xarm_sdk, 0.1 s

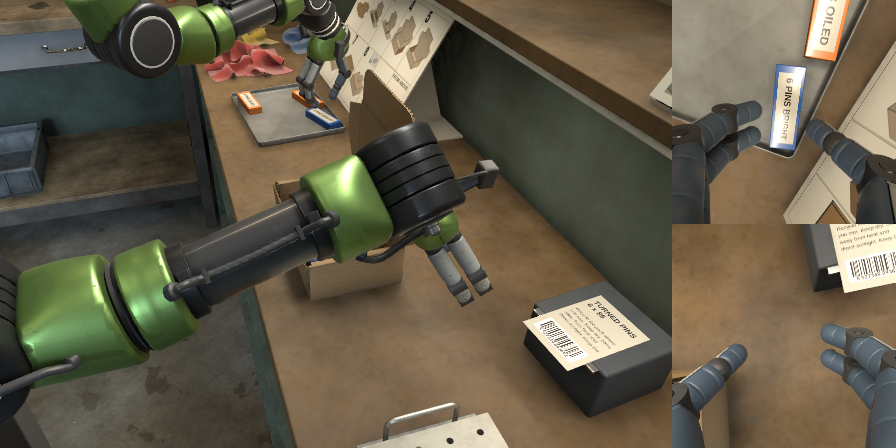R 524 -97 122, 50 6 -86, 0 -100 -7, 60, tips 0 -39 145, 12 37 146, -12 38 146. L 539 534 66, -9 12 -99, 94 35 -4, 36, tips 0 27 146, 12 -26 147, -12 -26 146. Base. Camera 247 -534 554, 23 77 -60, 96 -29 0
right.set_servo_cartesian([524.0, -97.4, 122.4, -175.1, -29.9, -2.7])
right.set_gripper_position(402)
right.move_thumb(0.0, -39.2, 145.4)
right.move_index(11.5, 37.3, 146.4)
right.move_middle(-11.5, 37.6, 146.5)
left.set_servo_cartesian([539.3, 533.6, 66.1, -177.6, -8.0, 110.3])
left.set_gripper_position(243)
left.move_thumb(0.0, 27.0, 145.6)
left.move_index(11.5, -26.0, 146.9)
left.move_middle(-11.5, -26.1, 146.4)
base.move(0.0, 0.0, 0.0)

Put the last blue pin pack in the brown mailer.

right.set_servo_cartesian([523.7, -97.6, 122.5, -175.1, -29.9, -2.7])
right.set_gripper_position(405)
right.move_thumb(0.0, -39.5, 145.4)
right.move_index(11.5, 37.7, 146.4)
right.move_middle(-11.5, 38.4, 146.5)
left.set_servo_cartesian([540.7, 537.8, 65.6, -177.9, -8.2, 111.4])
left.set_gripper_position(241)
left.move_thumb(0.0, 26.9, 145.6)
left.move_index(11.5, -25.6, 146.9)
left.move_middle(-11.5, -26.2, 146.4)
base.move(0.1, 0.0, 0.0)
